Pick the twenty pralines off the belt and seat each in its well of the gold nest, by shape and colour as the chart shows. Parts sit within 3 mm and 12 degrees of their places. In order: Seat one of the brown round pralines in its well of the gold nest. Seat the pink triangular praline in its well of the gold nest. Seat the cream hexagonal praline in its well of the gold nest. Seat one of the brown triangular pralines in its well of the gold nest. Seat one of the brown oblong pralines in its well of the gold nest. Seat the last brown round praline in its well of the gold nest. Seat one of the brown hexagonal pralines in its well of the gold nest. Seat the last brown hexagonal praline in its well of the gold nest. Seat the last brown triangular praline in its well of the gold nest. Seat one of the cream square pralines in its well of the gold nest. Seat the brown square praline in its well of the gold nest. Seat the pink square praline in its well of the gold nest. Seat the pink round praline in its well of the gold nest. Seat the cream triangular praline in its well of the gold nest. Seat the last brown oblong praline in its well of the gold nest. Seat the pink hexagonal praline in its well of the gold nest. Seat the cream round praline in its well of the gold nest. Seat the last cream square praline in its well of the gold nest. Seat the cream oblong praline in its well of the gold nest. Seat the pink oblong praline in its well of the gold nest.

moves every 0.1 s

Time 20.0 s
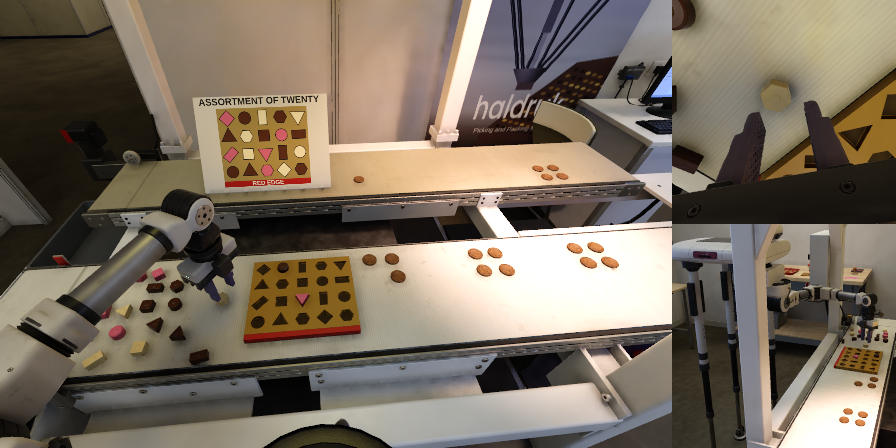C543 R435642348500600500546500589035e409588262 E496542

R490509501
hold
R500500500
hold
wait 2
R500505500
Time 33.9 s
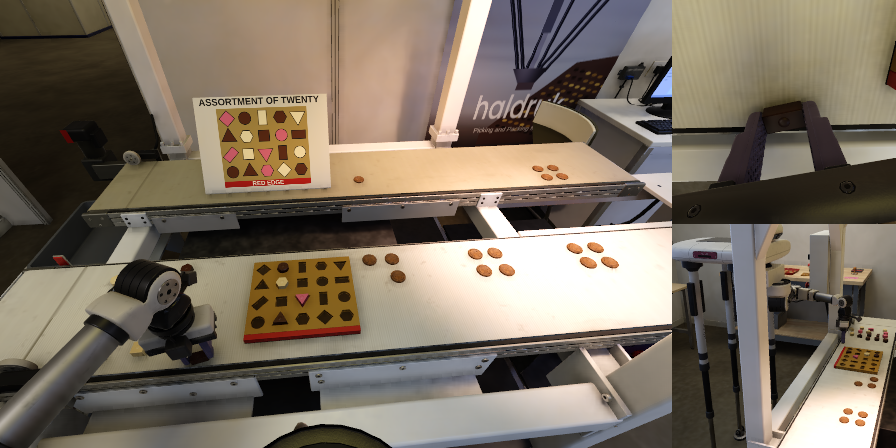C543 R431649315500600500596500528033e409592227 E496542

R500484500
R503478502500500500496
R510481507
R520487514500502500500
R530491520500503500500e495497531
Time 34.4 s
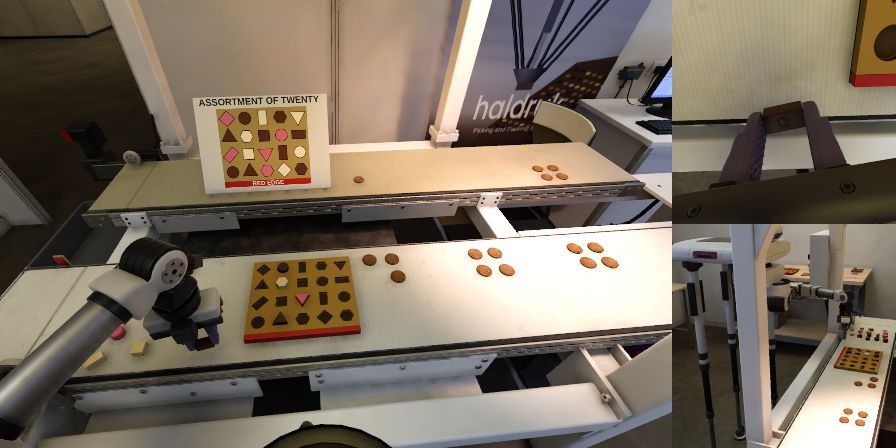C543 R437640319500600500596500526033e408587231 E496542

R538493524500503500500e496500541
R544494528500504500500e498501550
R547495530500504500500e500498554
R547497531500504500500e504497557
R547498531500504500500
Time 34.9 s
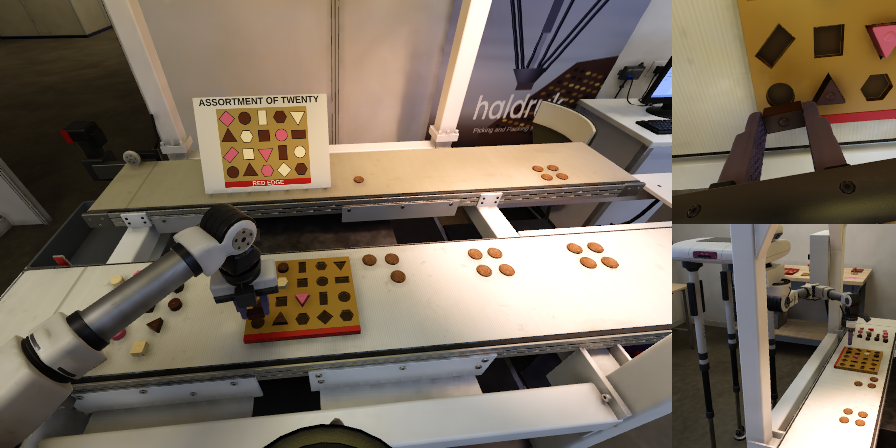C543 R461638334499600500598501520033e408586257 E496542

R547499531500504499500
R547501530500504499500
R547502530501504500500
R547502530501504500500
R547503531500504500500
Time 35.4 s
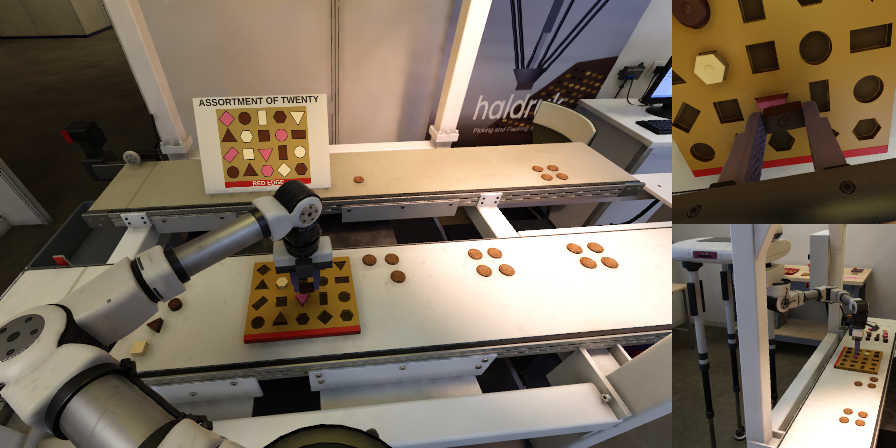C543 R486638349500600500599500513033e417585287 E496542

R544504529500503500500e528505546
R539505525501503500500
R531507520501503499500
R522509514
R513508508500501500500
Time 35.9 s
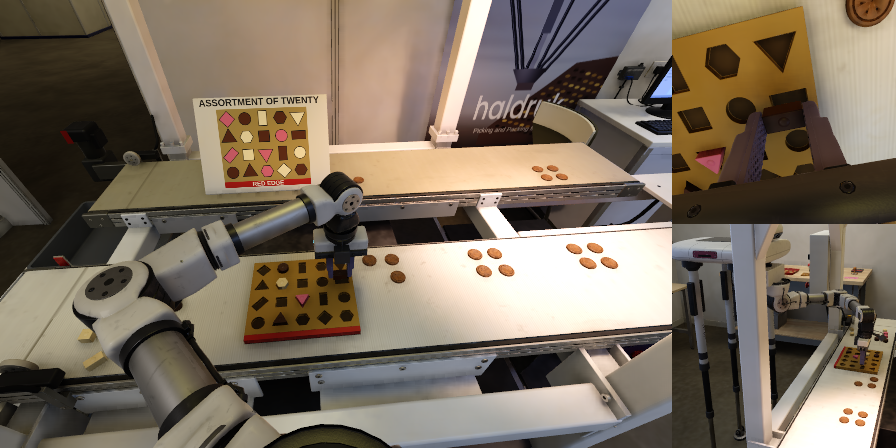C543 R502642360500600500600500508033e430588305 E496542

R505504504
hold
hold
hold
R500504499
R500508499
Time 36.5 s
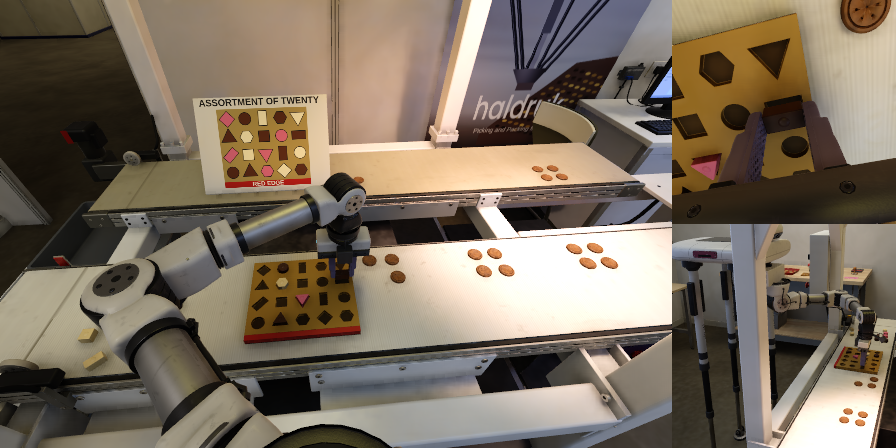C543 R503643361500600500600500508033e431588306 E496542

R501511499
R501511500500500500514
R500507500500500500505
hold
R500500500
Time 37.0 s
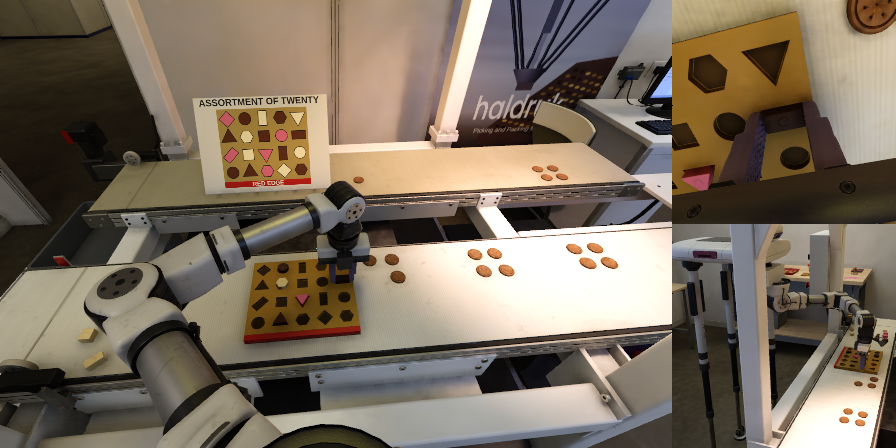C543 R503647360500600500600500508038e431590306 E496542

hold
hold
R500499500
R500491500
R498483500
R491484499
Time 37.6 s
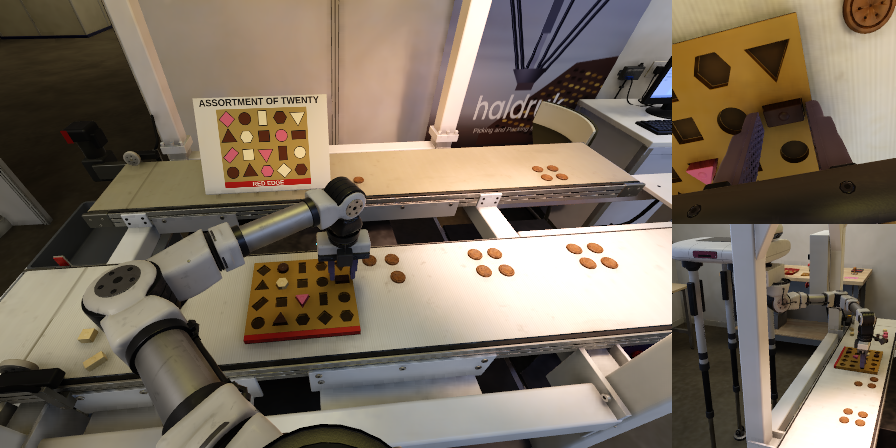C543 R503644360500600500600500508038e431588306 E496542

R482490497500499500500
R470494495500497500500
R460496493500497500500
R452497492500496500500e477501467
R447497491500496500500e477502463
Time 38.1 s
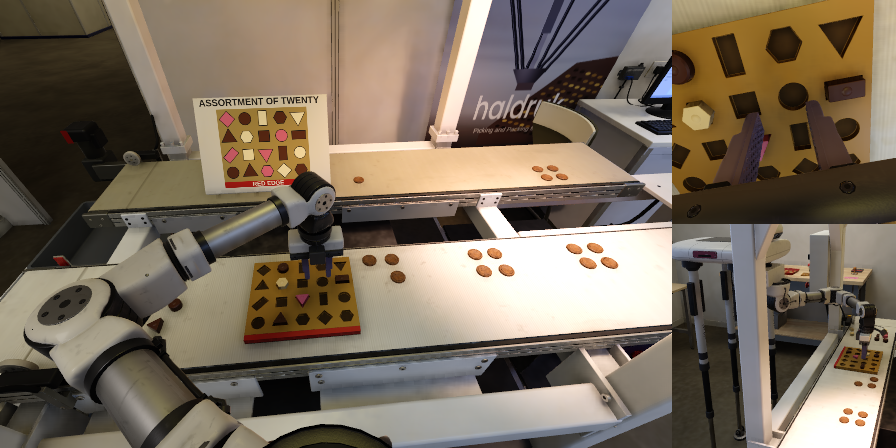C543 R486640358500600500599500512038e422586295 E496542

R445498490500496500500e479501462
R445498490500496500500
R445499491500495500500
R445499491500495500500
R445500491500496500500
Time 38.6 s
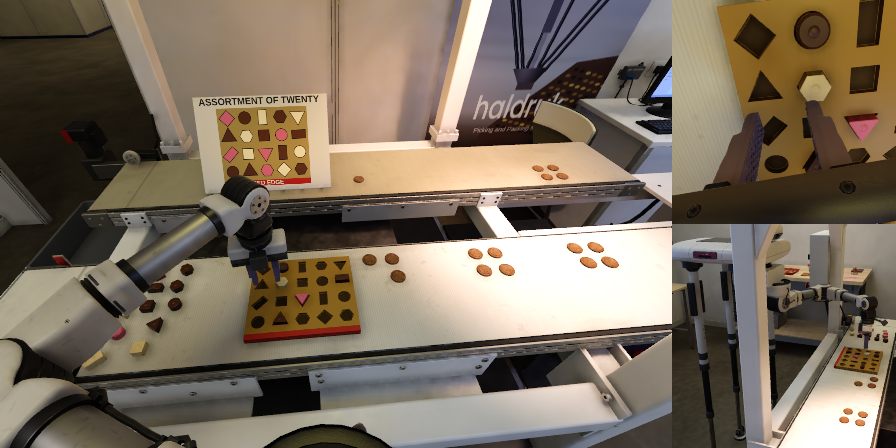C543 R457639353500600500598500520038e412585274 E496542

R445500491500496500500
R444501491499495501500e493500472
R444502491499495501500e495502476
R445504491500496500500
R446504490500496500500
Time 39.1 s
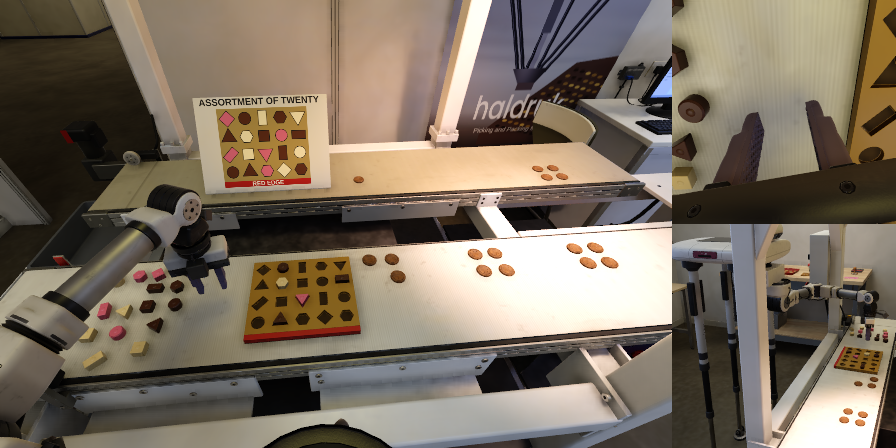C543 R428640349501600500596500528038e408586260 E496542

R451505491500496501500
R459506493500496501500
R469508495
R479509497500499500500
R489507498
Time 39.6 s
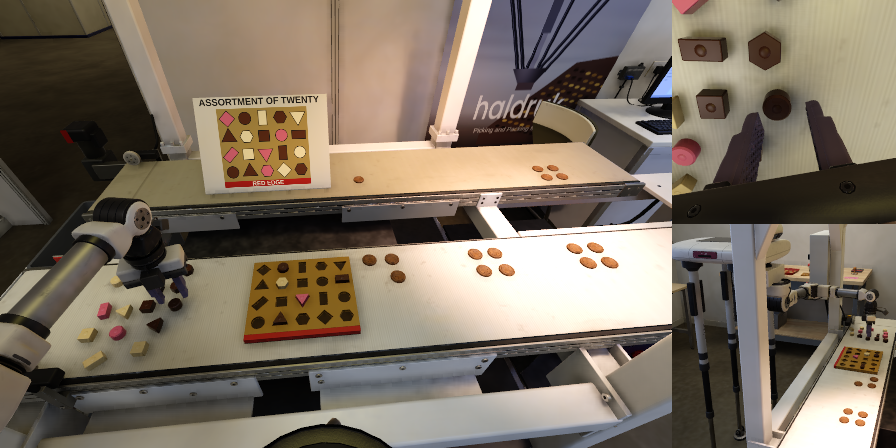C543 R408643345500600500595500533038e407587255 E496542

hold
hold
hold
hold
R500504500
R500509500
